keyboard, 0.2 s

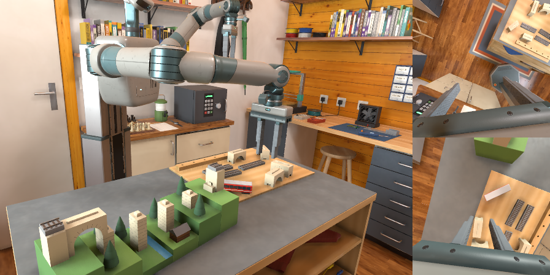R 220 326 923, 0 100 0, -75 -1 66, 47. L 124 36 1612, 0 100 0, -35 0 -94, 128. Base. Camera 470, 1 29 96, 100 -4 0

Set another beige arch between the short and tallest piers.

R> d24 f26 w23
